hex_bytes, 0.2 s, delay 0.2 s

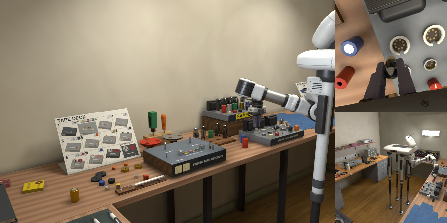R 553 497 1858, 0 100 0, 88 0 48, 18. Base. Camera 610, -1 21 98, 100 3 0

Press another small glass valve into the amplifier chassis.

76391884B7FD8037EEFF2800800800
